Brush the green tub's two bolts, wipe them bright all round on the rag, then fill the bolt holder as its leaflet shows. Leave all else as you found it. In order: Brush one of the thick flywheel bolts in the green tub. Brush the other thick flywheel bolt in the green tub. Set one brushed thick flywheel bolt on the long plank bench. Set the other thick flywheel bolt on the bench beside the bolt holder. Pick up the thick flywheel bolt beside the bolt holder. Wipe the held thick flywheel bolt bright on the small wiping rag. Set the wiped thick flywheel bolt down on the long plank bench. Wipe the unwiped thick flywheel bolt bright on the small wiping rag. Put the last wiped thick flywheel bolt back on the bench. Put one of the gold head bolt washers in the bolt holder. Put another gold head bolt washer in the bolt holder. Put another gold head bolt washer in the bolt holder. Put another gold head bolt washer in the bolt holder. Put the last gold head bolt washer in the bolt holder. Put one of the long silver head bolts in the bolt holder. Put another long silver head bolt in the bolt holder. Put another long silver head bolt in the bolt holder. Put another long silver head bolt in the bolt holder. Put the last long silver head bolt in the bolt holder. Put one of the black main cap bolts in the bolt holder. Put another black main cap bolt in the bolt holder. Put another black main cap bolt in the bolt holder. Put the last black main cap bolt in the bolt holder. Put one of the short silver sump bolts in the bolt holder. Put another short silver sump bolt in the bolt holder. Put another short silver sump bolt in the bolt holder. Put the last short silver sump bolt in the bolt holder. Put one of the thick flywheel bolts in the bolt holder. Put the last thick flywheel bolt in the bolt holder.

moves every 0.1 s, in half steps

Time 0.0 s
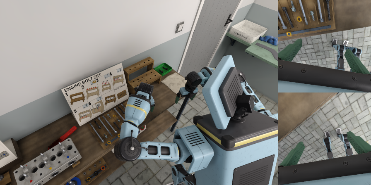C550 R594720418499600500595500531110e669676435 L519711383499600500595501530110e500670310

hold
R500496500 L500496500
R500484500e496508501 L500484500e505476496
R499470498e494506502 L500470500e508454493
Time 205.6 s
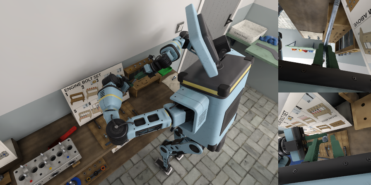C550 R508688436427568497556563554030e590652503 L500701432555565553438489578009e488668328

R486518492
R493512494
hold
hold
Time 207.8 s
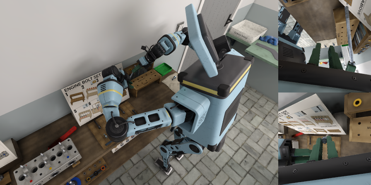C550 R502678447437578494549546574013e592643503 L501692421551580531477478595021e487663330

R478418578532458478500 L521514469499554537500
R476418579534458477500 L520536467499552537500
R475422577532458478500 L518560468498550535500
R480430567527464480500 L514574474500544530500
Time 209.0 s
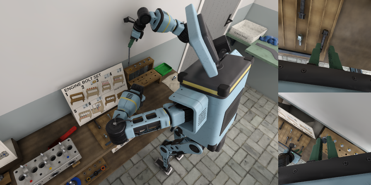C550 R494652475464593502508501600013e585628485 L511739405501600500575499566021e488674332

L501510497e501502502
L500502500
L500500500500500500500
hold
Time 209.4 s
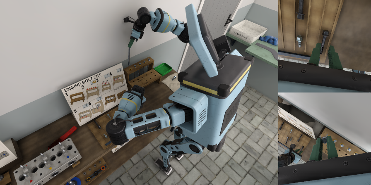C550 R494653475464593502509501600013e585628485 L511741405500600500576500565021e488674332

R502506499 L498506501
R506514500 L492514503
R508524499499500498500 L489522506500502500500
R510532498 L489528506
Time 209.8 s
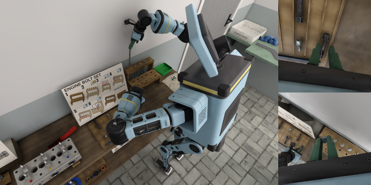C550 R495656474465594502508501600013e586630488 L509744406500600500577500564021e488675333

R510530498499500498500e505508519 L494528502
R506522498e504502511 L498522501
R502512499 L498512501
hold
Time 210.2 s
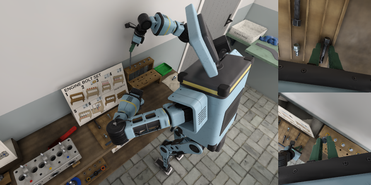C550 R496661474466594502509501600013e587632491 L509748406500600500577500564021e488677334

hold
R500506500
R500512500
R500514500
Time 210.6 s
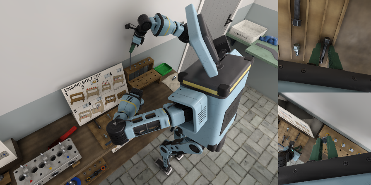C550 R496663474465594502508501600013e587632492 L509748406500600500577500564021e488677334

R500514500
hold
hold
hold
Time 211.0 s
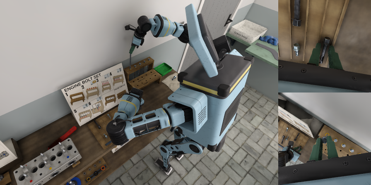C550 R496664474465594502508501600013e587633492 L509748406500600500577500564021e488677334

R501514502 L500500500500500500479
R501532502
R500552500
R501564497
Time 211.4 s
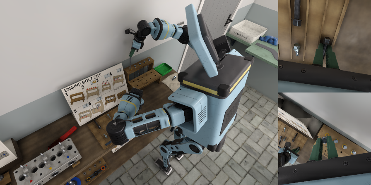C550 R496673474465594502509501600013e588637495 L509748406500600500577500564009e488677334

R502570499
R500572500e501530515 L500498500
R500572500 L500484500
R502570499 L501464502503502501500
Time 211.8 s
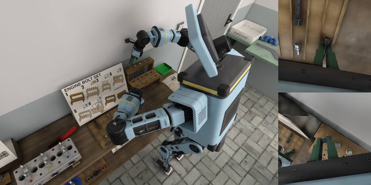C550 R496689474465594502508501600013e588644498 L509746406500600500577500564008e488677333

R502568499 L497436516510508503500
R502562499 L493414532518518504500
R502546499 L488406555532530505500
R502528499 L486406571543538508500e502466482
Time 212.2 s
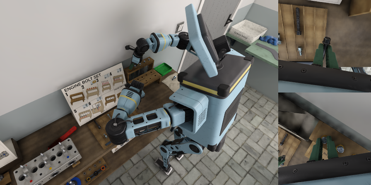C550 R496700474465594502509501600013e588652500 L507727415498598519587492549008e488671331

R502514499501500497500 L486404578548540508500e503468484
R502504499501500497512 L486402579548542510500
L488402579548542510500
R500498500 L490400578550542509500
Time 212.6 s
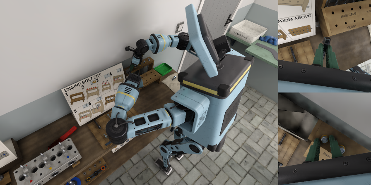C550 R496702474466594502509501600025e588652500 L504706433503585553598487515008e488666329

R498484501 L489402574548540508500
R499468498498500501505 L489408568543536508500
R501440496494502500500e503466497 L493430551534528507500
R504418492487502498500 L496458531523518504500
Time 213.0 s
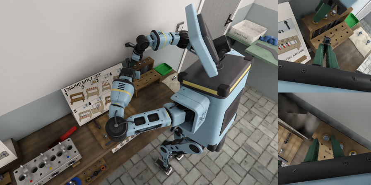C550 R496692474466594499510504599030e588649499 L502688446515567572599492487008e487665330

R504398488482502498500 L498480513511508502500
R506398483478502497500
R514410469467502497500 L500500500
R520432456454504498500
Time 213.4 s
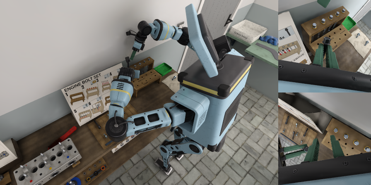C550 R499671468468592479511525596030e589642498 L502687447516565574599493485008e487665331

R524462449447506496500e513518523
R523488447445506495500e515536529
R515512448456504495500
R508528452469502496500
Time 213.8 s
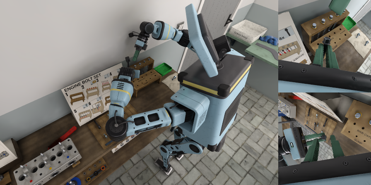C550 R503670457469581450516557581030e591648503 L502687447516565574599493485008e487665331

R503532463483500500500
R500526477
R500516489
hold
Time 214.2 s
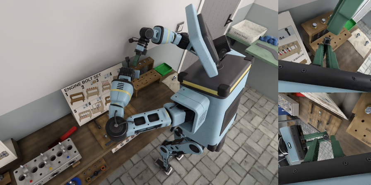C550 R503675452469578446516561578030e591654504 L502687447516565574599493485008e487665331

hold
hold
R497512492
R496524484
R498526482
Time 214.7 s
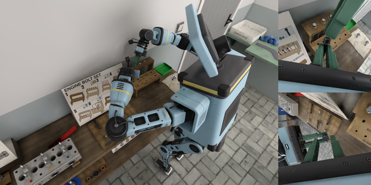C550 R503677451469578446516561578030e591656504 L502687447516565574599493485008e487665331

R499520485
R501512491
hold
hold
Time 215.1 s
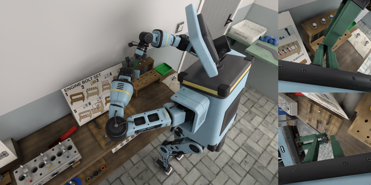C550 R503680449469578446516561578030e590657504 L502687447516565574599493485008e487665331

R500500500500500500470
hold
hold
hold
